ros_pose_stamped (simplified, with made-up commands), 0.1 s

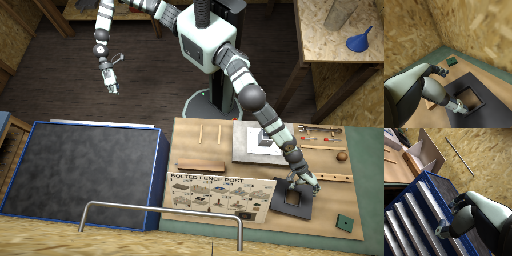R 517 -145 228, 17 29 -94, 46 82 34, 20, tips 14 17 90, 14 62 92, 5 36 62, -8 34 56. L 247 777 137, 41 24 -88, 51 -86 0, 81, tips 13 9 104, 20 -88 105, 5 -87 105, -8 -34 56. Base. Camera 600 595 1136, -21 -34 -92, -72 69 -9
right_pose: {position: {x: 0.5174, y: -0.1448, z: 0.2281}, orientation: {x: 0.252, y: 0.952, z: 0.167, w: 0.045}}
right_gripper: {position: 0.0198}
right_thumb: {thumb_x: 0.0137, thumb_y: 0.0167, thumb_z: 0.0905}
right_index: {index_x: 0.0140, index_y: 0.0620, index_z: 0.0915}
right_middle: {middle_x: 0.0052, middle_y: 0.0362, middle_z: 0.0619}
right_ring: {ring_x: -0.0082, ring_y: 0.0340, ring_z: 0.0555}
left_pose: {position: {x: 0.2466, y: 0.7769, z: 0.1366}, orientation: {x: -0.936, y: -0.254, z: -0.235, w: 0.065}}
left_gripper: {position: 0.0806}
left_thumb: {thumb_x: 0.0127, thumb_y: 0.0086, thumb_z: 0.1038}
left_index: {index_x: 0.0198, index_y: -0.0875, index_z: 0.1049}
left_middle: {middle_x: 0.0053, middle_y: -0.0875, middle_z: 0.1051}
left_ring: {ring_x: -0.0084, ring_y: -0.0337, ring_z: 0.0559}
base: {forward: 0.0000, left: 0.0000, turn_left: 0.000}

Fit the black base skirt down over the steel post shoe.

right_pose: {position: {x: 0.5173, y: -0.1446, z: 0.2281}, orientation: {x: 0.252, y: 0.952, z: 0.167, w: 0.045}}
right_gripper: {position: 0.0197}
right_thumb: {thumb_x: 0.0136, thumb_y: 0.0164, thumb_z: 0.0904}
right_index: {index_x: 0.0139, index_y: 0.0621, index_z: 0.0915}
right_middle: {middle_x: 0.0052, middle_y: 0.0365, middle_z: 0.0615}
right_ring: {ring_x: -0.0082, ring_y: 0.0342, ring_z: 0.0550}
left_pose: {position: {x: 0.2465, y: 0.7771, z: 0.1042}, orientation: {x: -0.936, y: -0.253, z: -0.236, w: 0.066}}
left_thumb: {thumb_x: 0.0127, thumb_y: 0.0081, thumb_z: 0.1036}
left_index: {index_x: 0.0197, index_y: -0.0877, index_z: 0.1051}
left_ring: {ring_x: -0.0084, ring_y: -0.0344, ring_z: 0.0555}
base: {forward: -0.0001, left: 0.0001, turn_left: 0.000}
